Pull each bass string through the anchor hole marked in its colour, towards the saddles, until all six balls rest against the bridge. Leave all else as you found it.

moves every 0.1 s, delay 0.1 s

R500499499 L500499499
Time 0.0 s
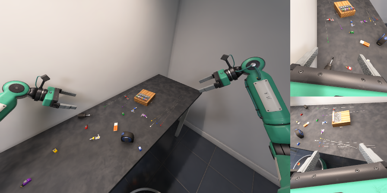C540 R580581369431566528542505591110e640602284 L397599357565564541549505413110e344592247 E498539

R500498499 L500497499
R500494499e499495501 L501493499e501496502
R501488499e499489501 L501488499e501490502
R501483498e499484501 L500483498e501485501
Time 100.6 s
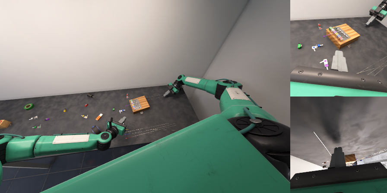C552 R548685395434571474537500407000e608598332 L464662326531547583594500465000e365598261 E478551

R521503507
R516502505
R510501503
R506500501
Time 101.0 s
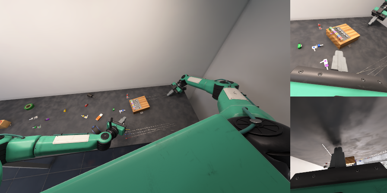C552 R555686398434571474537500407000e606599333 L464662326531547583594500465000e365598261 E478551

hold
hold
hold
hold
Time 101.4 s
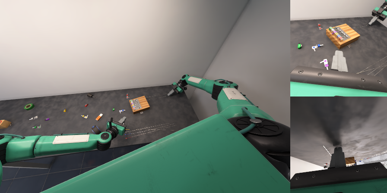C552 R556686398434571474537500407000e606599333 L464662326531547583594500465000e365598261 E478551

hold
hold
hold
hold
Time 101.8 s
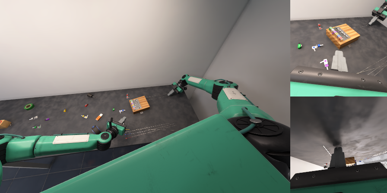C552 R556686398434571474537500407000e606599333 L464662326531547583594500465000e365598261 E478551

hold
hold
hold
hold
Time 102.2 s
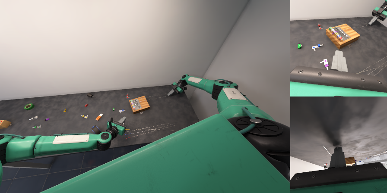C552 R556686398434571474537500407000e606599333 L464662326531547583594500465000e365598261 E478551

hold
hold
hold
hold
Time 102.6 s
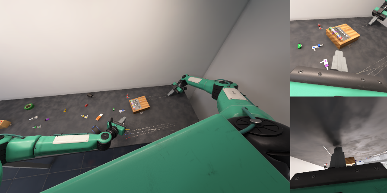C552 R556686398434571474537500407000e606599333 L464662326531547583594500465000e365598261 E478551

hold
hold
hold
hold
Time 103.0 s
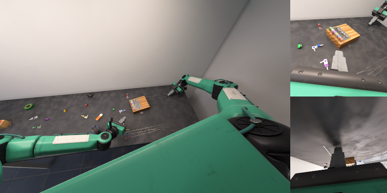C552 R556686398434571474537500407000e606599333 L464662326531547583594500465000e365598261 E478551

hold
hold
hold
R501499500
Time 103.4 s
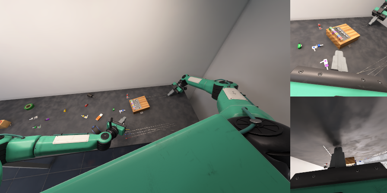C552 R556686398434571474537500407000e606599333 L464662326531547583594500465000e365598261 E478551

R503499500
R502498500
R501498499
hold
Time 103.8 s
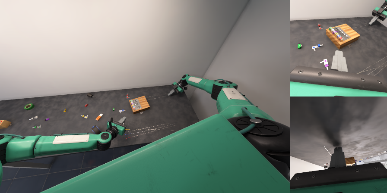C552 R557686398434571474537500407000e606599333 L464662326531547583594500465000e365598261 E478551

R500499498500500500510
hold
hold
hold
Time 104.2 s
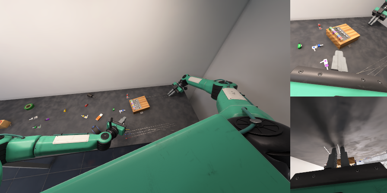C552 R557687398434571474537500407010e606599333 L464662326531547583594500465000e365598261 E478551

R499498498
R498496493501501497500
R498494487502501494504
R497490479504501490500
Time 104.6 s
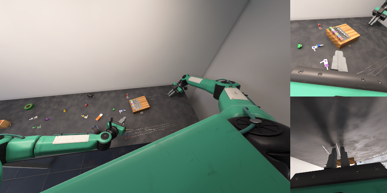C552 R557686396437574476536500407014e611596331 L464662326531547583594500465000e365598260 E478551

R495487473505502487500
R494486468505502485497
R494488464505502485500e523472490
R493491459505502485500e519475491
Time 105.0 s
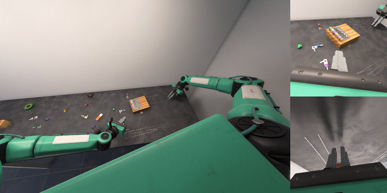C552 R554681383454587484533500406011e624584325 L464662326531547583594500465000e365598261 E478551

R493495454505502485500e516481490
R492498450505502485500e512488491
R492498449504502485500e507491495
R493499450504503486500
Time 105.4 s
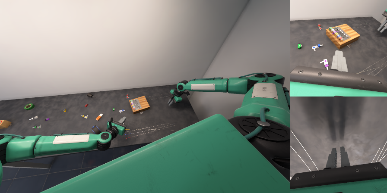C552 R551680361475596492530500405011e630577321 L464662326531547583594500465000e365598261 E478551

R494499453504503486500
R494499453504502486500
R493499453504502487500
R493501453503502488500
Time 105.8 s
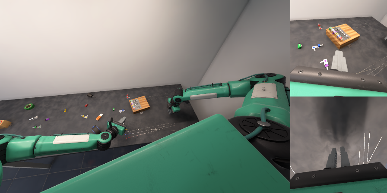C552 R549680341495600499526500403011e630578321 L464662326531547583594500465000e365598261 E478551

R492504453503501489500
R492509456502501493500
R493513462501501497500
R496511473500500499500e491510505
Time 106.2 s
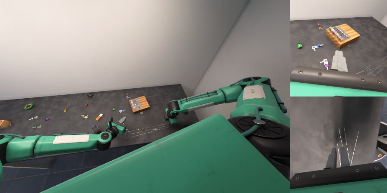C552 R546683322506600502524501403011e626586324 L464662326531547583594500465000e365598261 E478551

R497507483e494506504
R498502492
hold
R500499499
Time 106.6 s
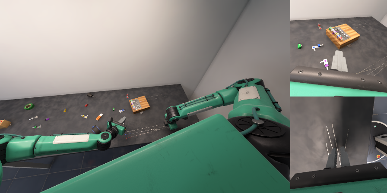C552 R545685318506600501524500403011e624587324 L464662326531547583594500465000e365598261 E478551

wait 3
R500501499
R500504499
R500507499
R500508499
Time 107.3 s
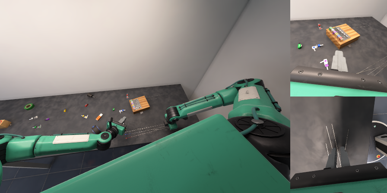C552 R545687318506600501525500403011e624588324 L464662326531547583594500465000e365598261 E478551

R500506499
R500504499
R500503499
hold
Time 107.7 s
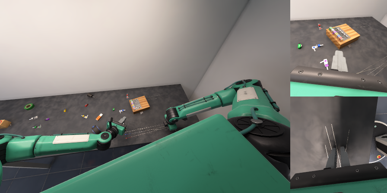C552 R545689318506600501524500403011e623589325 L464662327531547583594500465000e365598261 E478551

hold
R500503499500499500489
hold
hold
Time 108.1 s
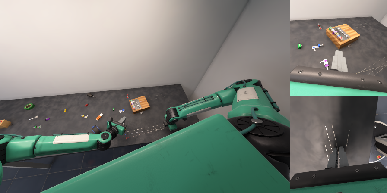C552 R545689318505600502525500403000e623589325 L464662327531547583594500465000e365598261 E478551

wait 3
R500502499
R500500499
R500496500
R499491500
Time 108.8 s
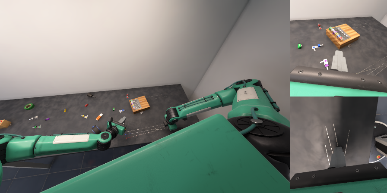C552 R545688318505600501525500403000e623589324 L464662326531547583594500465000e365598261 E478551

R496484500
R494478501
R493478502
R494483502
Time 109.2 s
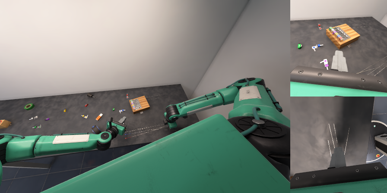C552 R543680319505600501525500403000e624586325 L464662326531547583594500465000e365598261 E478551

R496489501
hold
hold
hold
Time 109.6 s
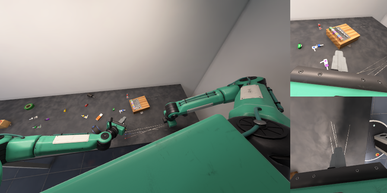C552 R542678319506600501525500403000e624585325 L464662326531547583594500465000e365598261 E478551

hold
hold
R499500499
hold
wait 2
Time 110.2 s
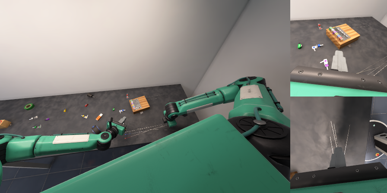C552 R542678319505600501525500403000e624586325 L464662326531547583594500465000e365598261 E478551

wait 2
R501502499500501500511
R504506499
R507512498
R509515498
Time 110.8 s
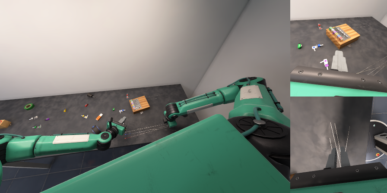C552 R544681319506600501525500403011e625586325 L464662326531547583594500465000e365598261 E478551

R508513498
R505508499
R502503499
hold
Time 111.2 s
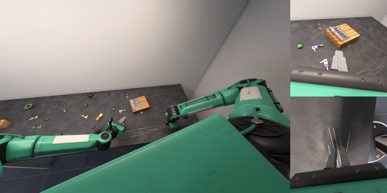C552 R546685319505600501525500403011e625587323 L464662326531547583594500465000e365598261 E478551

hold
R496501498501499499500
R493504497501499498500
R492506497500500498500
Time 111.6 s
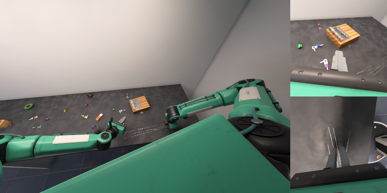C552 R545686319507600502525500403011e623589325 L464662326531547583594500465000e365598261 E478551

R494508498500500498500e488507508
R497507498
R499504499
hold
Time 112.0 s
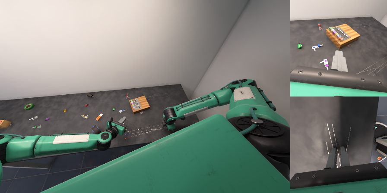C552 R543689319509600502525500403011e620591327 L464662327531547583594500465000e365598261 E478551

hold
hold
R500503499500500500489
hold
hold
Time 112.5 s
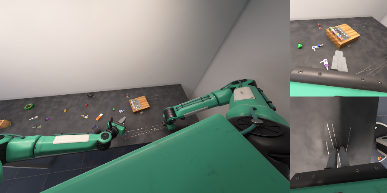C552 R543689319508600502525500403000e620591327 L464662327531547583594500465000e365598261 E478551

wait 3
R500502499
R500500499
R499496499
R498490499
R497484500
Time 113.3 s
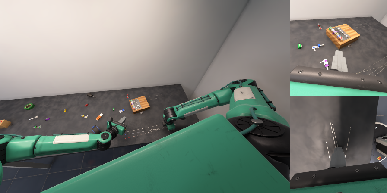C552 R543687318509600502525500403000e621590326 L464662326531547583594500465000e365598261 E478551

R494478502
R493478502
R495483502
R497490501
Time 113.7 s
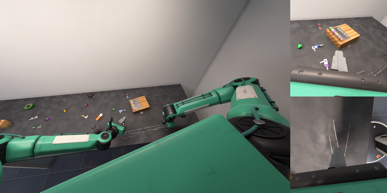C552 R541679319508600502525500403000e621587327 L464662326531547583594500465000e365598261 E478551

R499496499
hold
hold
hold
R499494499
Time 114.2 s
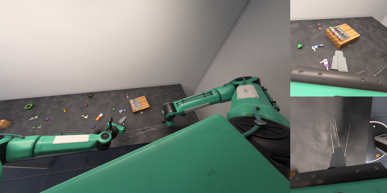C552 R540677320508600502525500403000e621587327 L464662326531547583594500465000e365598261 E478551

R499486499
R498477499
R497469498
R497460498500499500500e505483502
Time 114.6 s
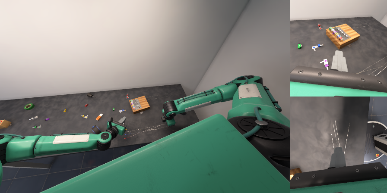C552 R540670320508600502525500403000e623584327 L464662326531547583594500465000e365598261 E478551

R497453499e504479503
R495449501
R494449502
R492450506500499499500
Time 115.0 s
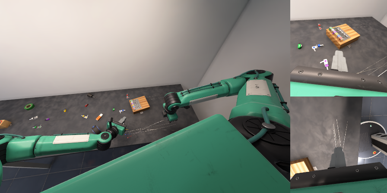C552 R538650320508600503526500404000e624575328 L464662326531547583594500465000e365598261 E478551

R491451510500498499500
R488450514
R485450518500499499500e487481515
R482456523500499499500e480481518
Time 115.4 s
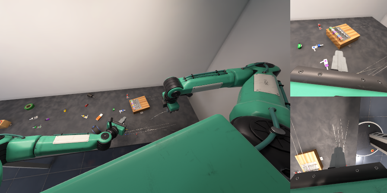C552 R534628325509600503528500404000e621567333 L464662326531547583594500465000e365598261 E478551

R478466528500498499500
R474478534500498499500
R472487538
R470493542500498499500
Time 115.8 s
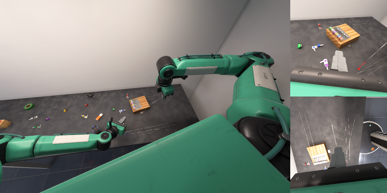C552 R524615339511599503531500405000e610563341 L464662326531547583594500465000e365598261 E478551

R467495542
R462497536501498500500e460497520
R458498527
R454499512502499500500
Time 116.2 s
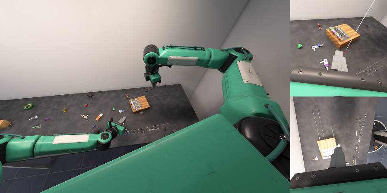C552 R509612356512599503533499406000e593562349 L464661326531547583594500465000e365598261 E478551

R450500499
R445501487
R441502480501500500500
R438503478e436501507
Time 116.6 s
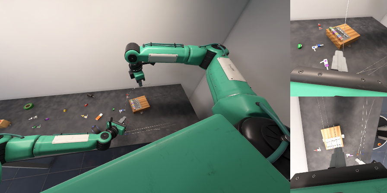C552 R486613355512599504534500406000e569563355 L464661326531547583594500465000e365597261 E478551

R438503478500500499500
R439502478501500499500
R441503478501500499500
R447504481502500497500e438498489
